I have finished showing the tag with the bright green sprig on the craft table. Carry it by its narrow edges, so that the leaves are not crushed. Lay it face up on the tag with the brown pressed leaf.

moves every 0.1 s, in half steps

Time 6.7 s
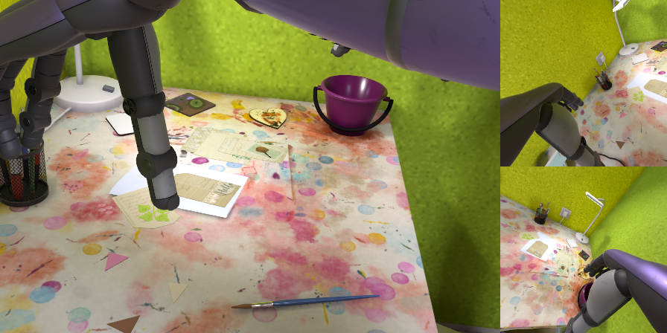C530 R572591522500600500413500550168t526482716i537682718m507683719r478684713l451681680e709564547 L464584397500600500587500450168t526518716i537318718m507317719r478316713l451319680e590519303

R502498500 L502496498t500499500i500501500m500501500r500501500
R504498500 L504500512500502500500t500491501i500509501m500509500r500509500l500506504
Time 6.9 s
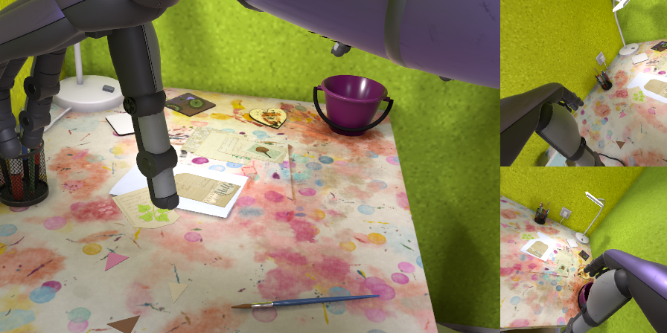C530 R572591522500600500413500550168t526482716i537682718m507683719r478684713l451681680e709564547 L464584397500600500587500450168t526517716i537319719m507318719r478317713l451320680e590519302

R508498500500502500500 L506500530500504500500t500488501i500514501m500512500r500512500l500509505
R514496500500504500500 L509502556500508500500t500485501i500513500m500512500r500512500l500506503
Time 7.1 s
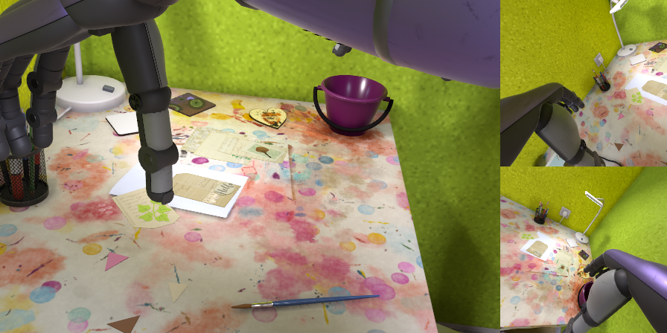C530 R573591522500600500414500551168t526482716i537682718m507683719r478684713l451681680e709564546 L464584402500600500586499448153t526508717i537331720m507327719r478327713l451326684e588519303

R520494498500506502500 L509506578502510502500t500487500i500511500m500512500r500512500l501504502
R526492498498508502500 L509512594502512502500t500487500i500512500m500512500r500512500l501509504
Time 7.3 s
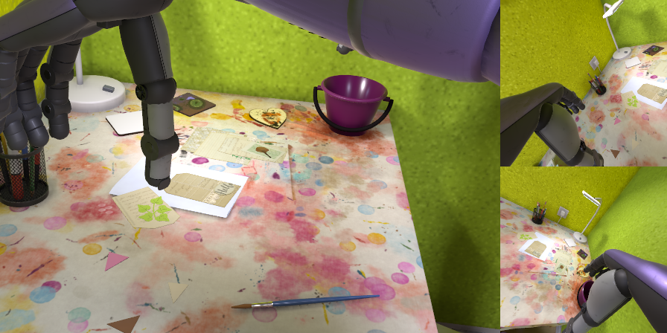C530 R575590522499600499415500553168t526482716i537682718m507683719r478684713l451681680e711564546 L465586411501600499583499445136t527498718i537337719m507335719r478334713l452331686e585521307

R532494498498508500500 L512518602502514502500t500488500i500512500m500512500r500512500l500512505
R536492499498510500500 L510524604504516504500t500487500i500512500m500512500r500512500l500511504
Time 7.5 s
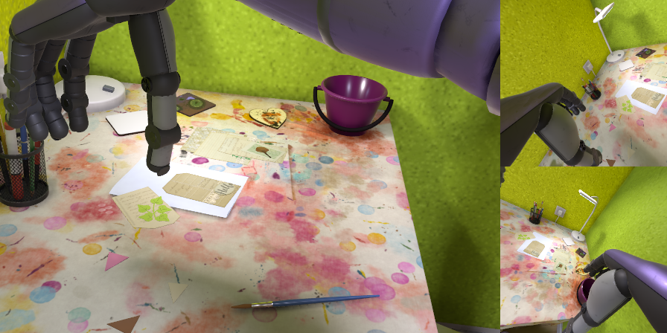C530 R578589522498600498417500556168t526482716i537682718m507683719r478684713l451681680e714564544 L466588422501600498580498440120t526491718i537346719m507343719r478342713l452340690e580525313

R540492499498512500500 L512532604506516504500t500488500i500512500m500512500r500512500l500511502
R544490497498512498500 L512538600506514504500t500490500i500510500m500512500r500512500l500512501
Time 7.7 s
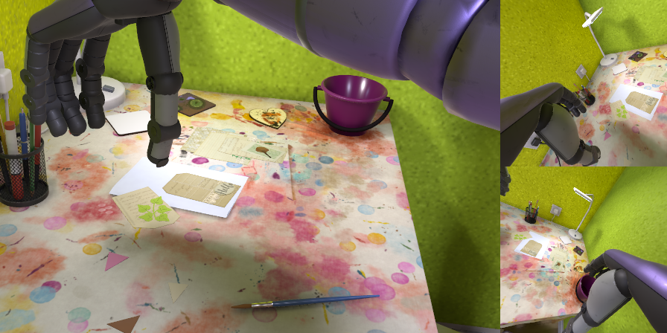C530 R583588522497600497420500560168t526482716i537682718m507683719r478684713l451681680e718564543 L467592434501600498577498436104t526483718i537354719m507351719r478350713l452348691e576528319

R546488495498512498500 L512544598506514504500t500497500i500505500m500505500r500505500l500505500
R544488497500512500500e506500490 L511552594506514504500t500498500i500503500m500505500r500505500l500504500
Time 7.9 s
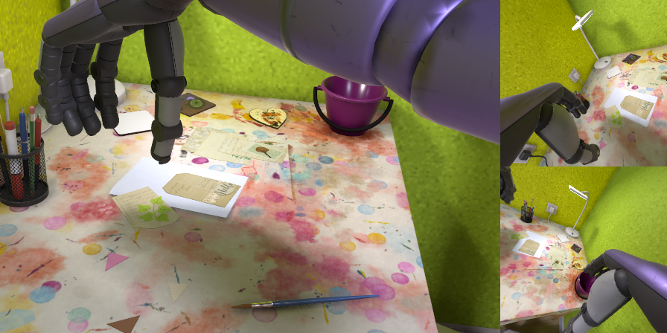C530 R587586521497600496423500564168t526482716i537682718m507683719r478684713l451681680e722563540 L468598444501600498573498432098t527480718i537357719m507355719r478354713l452352691e573532327

R544490499500514498500e506500490 L511560588506514506500m500501500
R544492499498514498500e506498486 L511568582508514506500t500491500i500506500m500503500
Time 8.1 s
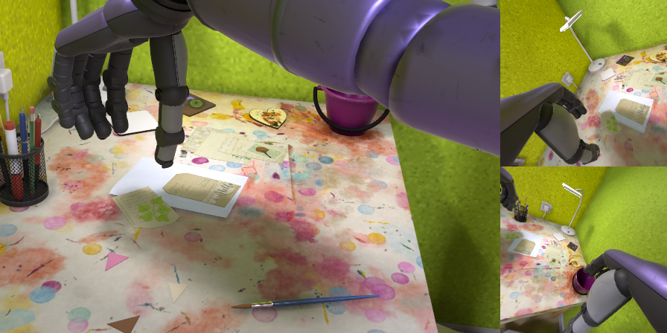C530 R592585522496600496427500568168t526482716i537682718m507683719r478684713l451681680e726563539 L469605454501600499569498427096t527479718i537358719m507357719r478357713l452354691e571536334

R544490495496512498500 L511576574508514506500t500497500i500502500m500501500
R542492497498510498500 L509582562506512504500t500492500i500504500m500504500
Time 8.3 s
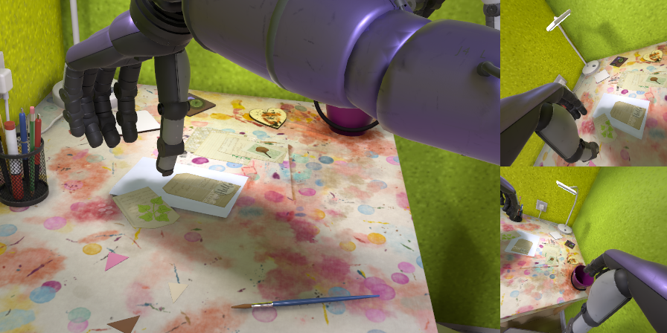C530 R596584521495600494430501571168t526481716i537682718m507683719r478684713l451681680e730562538 L469614461501600499565499424090t527475718i537361719m507358719r478357713l452354691e570539340

R538492497500510498500 L507588550506512504500t500504500i500497500m500501500
R532494498500510498500 L505580534506510506500e499524552
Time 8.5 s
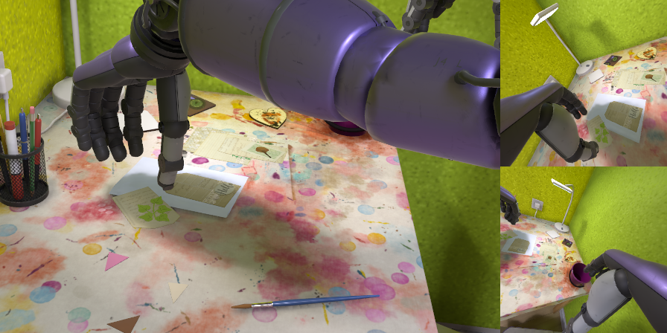C530 R600583521494600495433500574168t526481716i537682718m507683719r478684713l451681680e733562536 L469623467501600499561499420089t527475718i537360719m507359719r478357713l452354691e569541346

R526494498498508498500 L504570518506508506500m500499500e503520542
R522496498 L506550506506506506500
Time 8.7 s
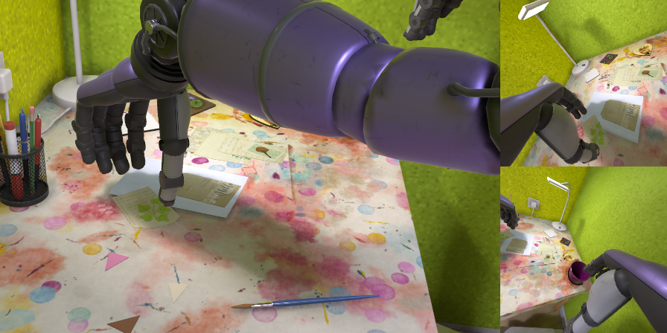C530 R602582521494600494435501576168t526481716i537682718m507683719r478684713l451681680e736561535 L470630468500600500558500418093t527478718i537359719m507359719r478357713l452354691e569543349

R516498500500502496500 L504534500
R510500500500502498500 L504518498504500502500
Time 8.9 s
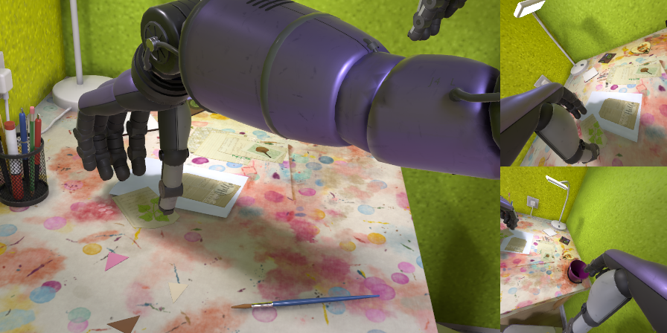C530 R604582521495600494436502577168t526481716i537682718m507683719r478684713l451681680e737561534 L470633469499600501557502418094t527478718i537358719m507358719r478357713l452354691e570543349

hold
hold
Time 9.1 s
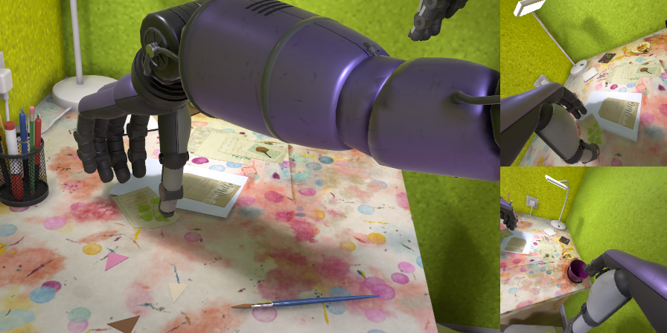C530 R604582521495600493436502577168t526481716i537682718m507683719r478684713l451681680e737561534 L470634469499600502557502418094t527478718i537358719m507358719r478357713l452354691e570543349

hold
L502500500500500502500
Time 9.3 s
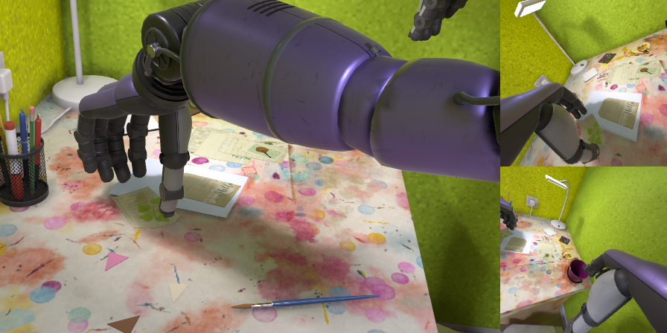C530 R604582521495600493436502577168t526481716i537682718m507683719r478684713l451681680e737561534 L470634469499600502557503418094t527478718i537358719m507358719r478357713l452354691e571543349

hold
hold
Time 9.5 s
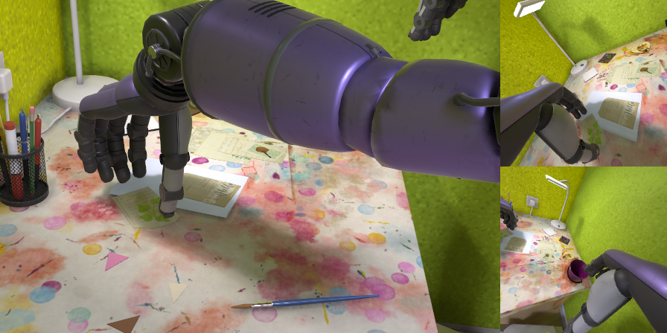C530 R604582521495600493436502577168t526481716i537682718m507683719r478684713l451681680e737561534 L470634469498600502557503418094t527478718i537358719m507358719r478357713l452354691e571544349

R504498498
hold
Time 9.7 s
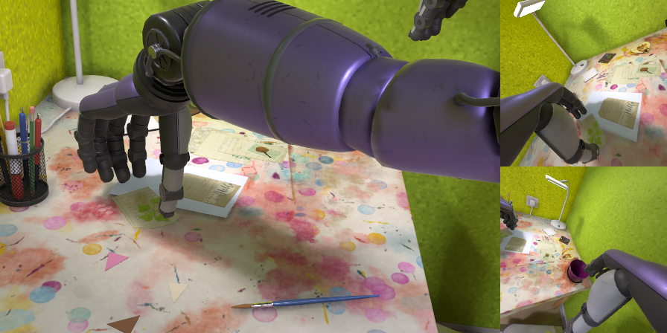C530 R604582521495600493436502577168t526481716i537682718m507683719r478684713l451681680e737561534 L470634469498600502557503418094t527478718i537358719m507358719r478357713l452354691e571544349

hold
L502498498
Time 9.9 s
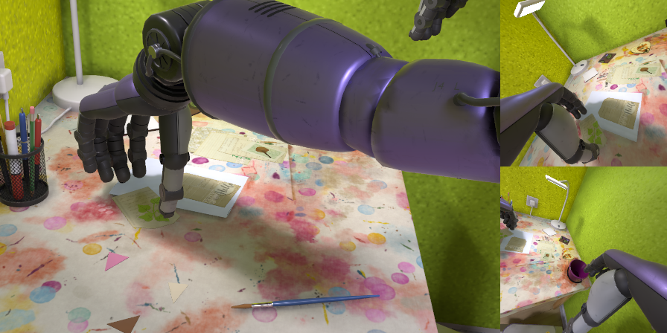C530 R604582521495600494436502577168t526481716i537682718m507683719r478684713l451681680e737561534 L470634469498600502557503418094t527478718i537358719m507358719r478357713l452354691e571544349

L500500498
L500504500
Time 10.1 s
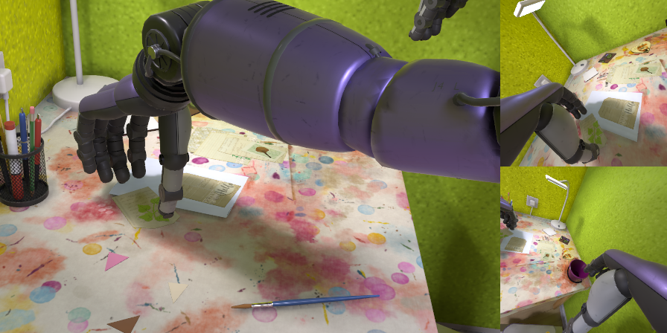C530 R604582521495600494436502577168t526481716i537682718m507683719r478684713l451681680e737561534 L469634469498600502557503418094t527478718i537358719m507358719r478357713l452354691e571544349

L500508502
L500510502
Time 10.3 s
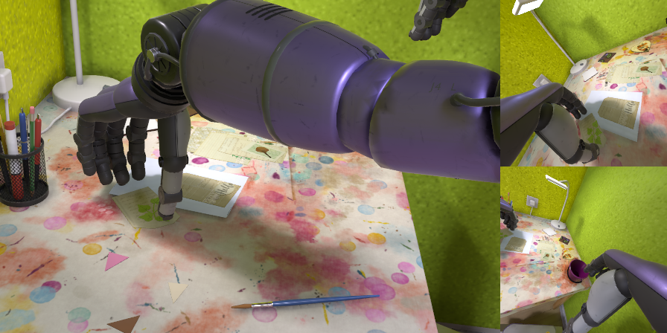C530 R604582521495600494436502577168t526481716i537682718m507683719r478684713l451681680e737561534 L469636469499600502557503418094t527478718i537358719m507358719r478357713l452354691e571544349

L498508502
L500506500
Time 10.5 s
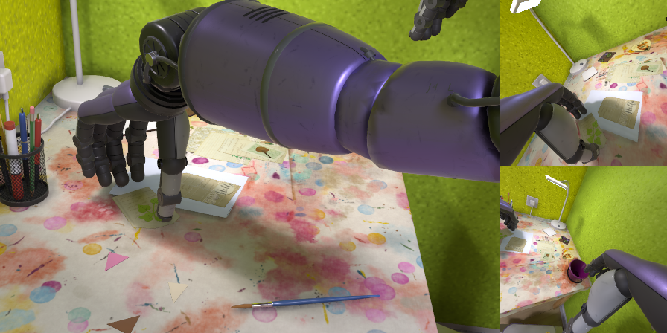C530 R604582521495600494436502577168t526481716i537682718m507683719r478684713l451681680e737561534 L469637469498600502557503418094t527478718i537358719m507358719r478357713l452354691e570544350

L502508498
L504510498
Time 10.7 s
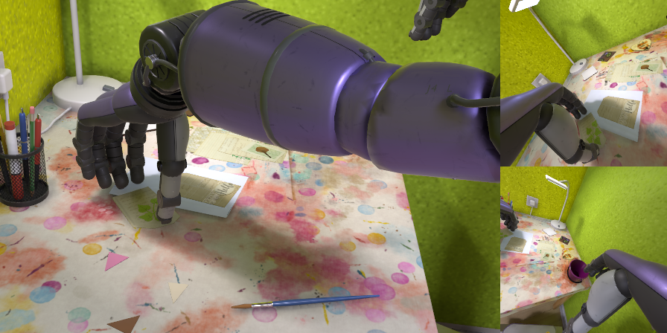C530 R604582521495600494436502577168t526481716i537682718m507683719r478684713l451681680e737561534 L469638469498600502557503418094t527478718i537358719m507358719r478357713l452354691e570544351

L504510498
L502508498
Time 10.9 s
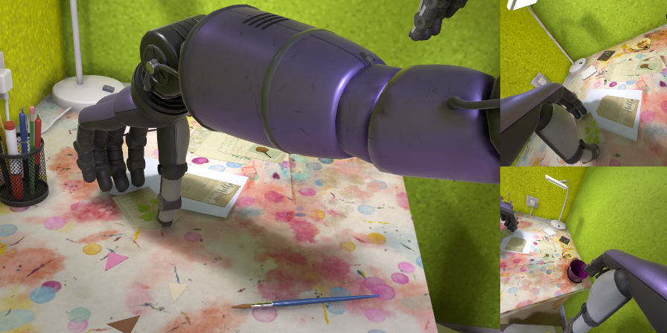C530 R604582521495600494436502577168t526481716i537682718m507683719r478684713l451681680e737561534 L469639469498600502557503418094t527478718i537358719m507358719r478357713l452354691e571544351

L502508498
L502508500
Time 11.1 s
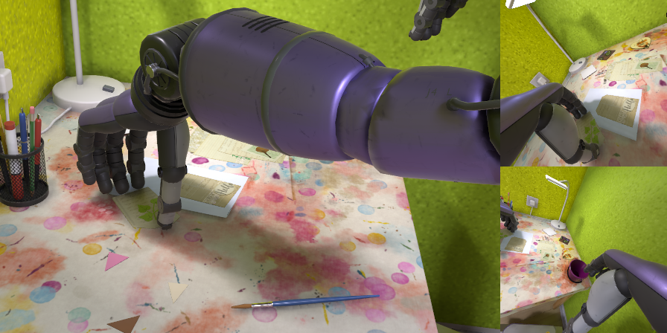C530 R604582521495600494436502577168t526481716i537682718m507683719r478684713l451681680e737561534 L469640469498600502557503418094t527478718i537358719m507358719r478357713l452354691e571544351

L502510500
L502496500
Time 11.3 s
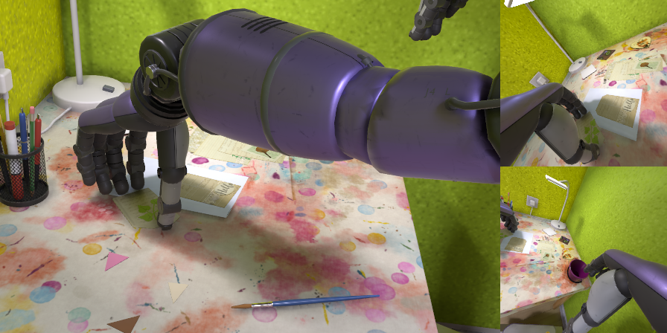C530 R604582521495600494436502577168t526481716i537682718m507683719r478684713l451681680e737561534 L469640469499600502557502418094t527479718i537358719m507358719r478357713l452354691e571545352

L504496498t500499500
R502498498
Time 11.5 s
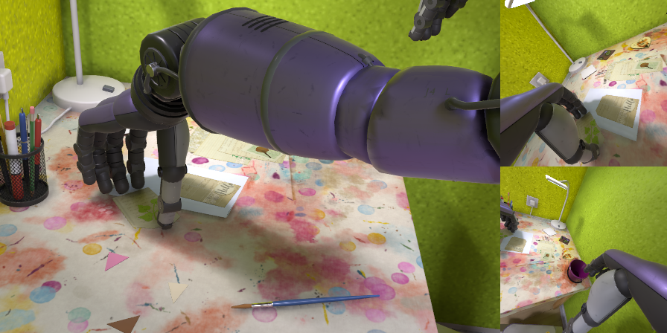C530 R604582521495600493436502577168t526481716i537682718m507683719r478684713l451681680e737561534 L469640469499600502557502418094t527478718i537358719m507358719r478357713l452354691e571545352

hold
hold
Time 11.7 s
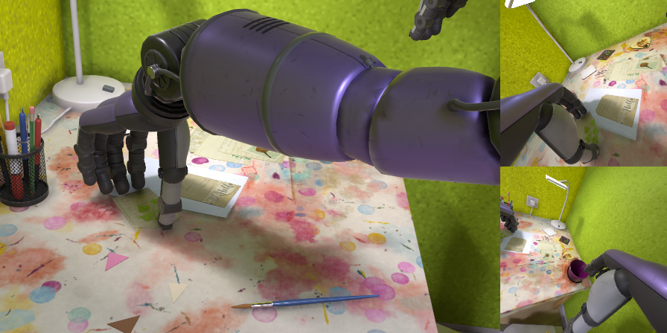C530 R604582521495600494436502577168t526481716i537682718m507683719r478684713l451681680e737561534 L469640469498600502557503418094t527478718i537358719m507358719r478357713l452354691e571545351

hold
L500500498t500498500i500502500m500502500r500502500l500501500
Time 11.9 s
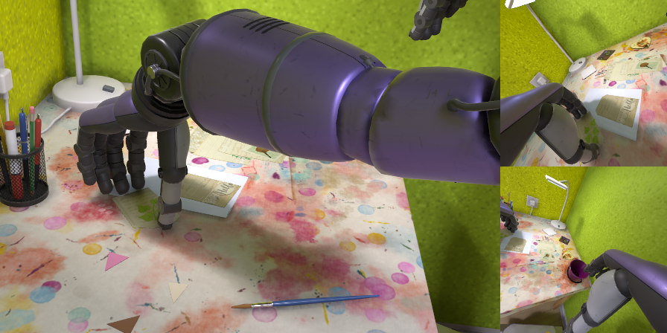C530 R604582521495600493436502577168t526481716i537682718m507683719r478684713l451681680e737561534 L469640469498600502557503418094t527478718i537358719m507358719r478357713l452354691e571545351

Lt500490500i500510500m500510500r500510500l500509500
L502500498t500497500i500501500m500501500r500506500l500506500
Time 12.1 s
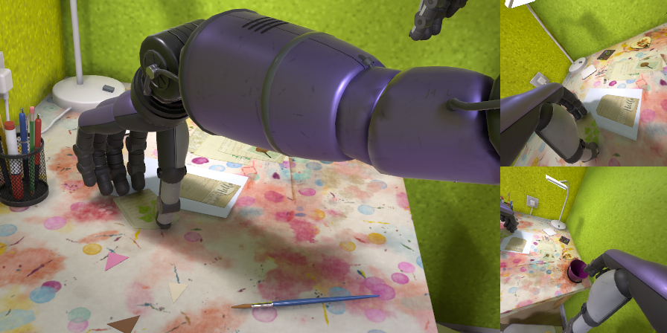C530 R604582521495600493436502577168t526481716i537682718m507683719r478684713l451681680e737561534 L469640469498600502557503418083t527474718i537364720m507364719r478363713l452360691e571545351

Lt500496500i500501500m500500499r500506500l500506500
Lt500496500i500501500m500501500r500504500l500504500
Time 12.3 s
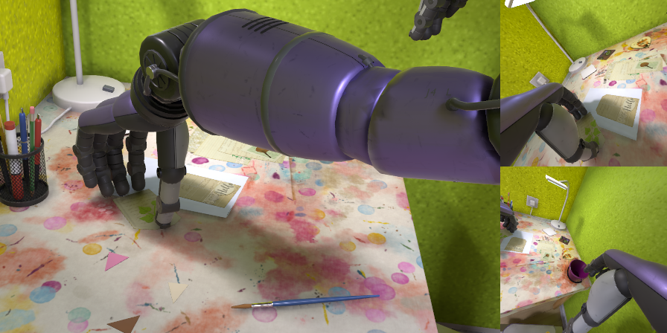C530 R604582521495600493436502577168t526481716i537682718m507683719r478684713l451681680e737561534 L469640469498600502557502418085t527473718i537362719m507362719r478365713l452362691e571545351

Li500503500
Lm500502500
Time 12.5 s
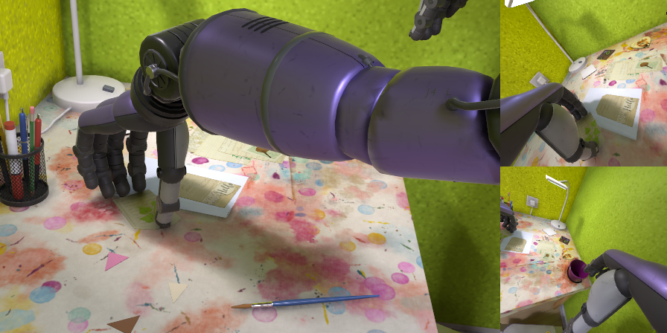C530 R604582521495600493436502577168t526481716i537682718m507683719r478684713l451681680e737561534 L469640469499600502557502418083t527472718i537365720m507363720r478368713l452364691e571544351

Lt500496500i500501500m500502500r500501500l500501500
L502498500i500501500r500501500l500501500
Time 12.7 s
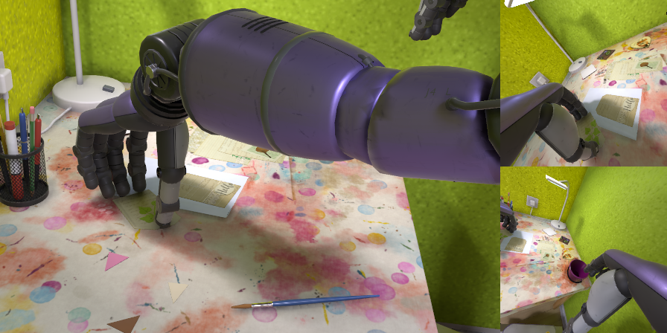C530 R604582521495600493436502577168t526481716i537682718m507683719r478684713l451681680e737561534 L469640469499600502557502418082t527472718i537365720m507363720r478368713l452365691e571544351

hold
Lt500496499i500502499m500503499r500502500l500502500
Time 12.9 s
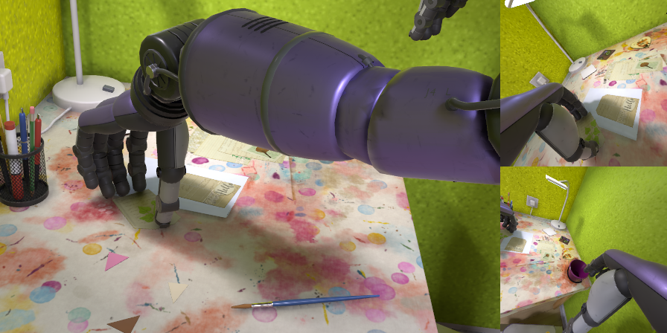C530 R604582521495600493436502577168t526481716i537682718m507683719r478684713l451681680e737561534 L469640469498600502557502418082t527472718i536366719m507363720r478369713l452365691e571545351

hold
Li500501500
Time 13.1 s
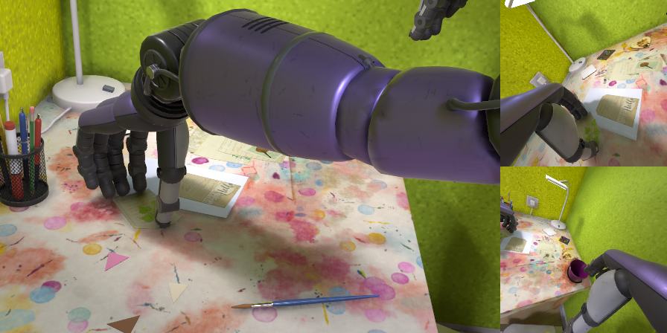C530 R604582521495600493436502577168t526481716i537682718m507683719r478684713l451681680e737561534 L469640469498600502557503418081t527472717i536367719m507363720r478370713l452367691e571545351

hold
hold
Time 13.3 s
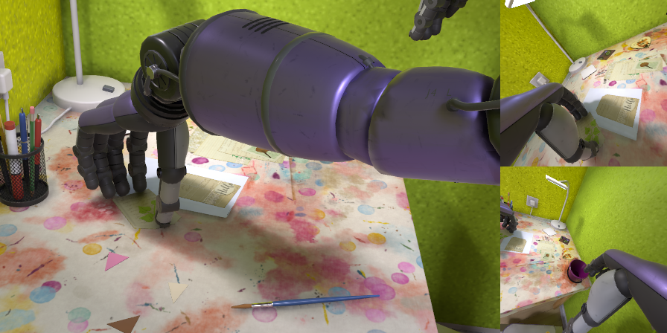C530 R604582521495600493436502577168t526481716i537682718m507683719r478684713l451681680e737561534 L469640469498600502557503418081t527472717i536367719m507363720r478370713l452367691e571545351

hold
hold
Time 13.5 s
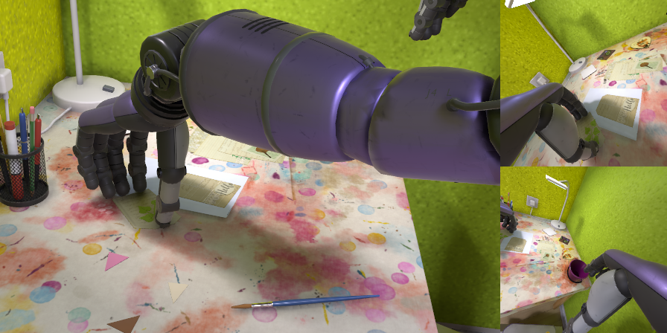C530 R604582521495600493436502577168t526481716i537682718m507683719r478684713l451681680e737561534 L469640469498600502557503418081t527472717i536367719m507363720r478370713l452367691e571545351

L504496498
hold
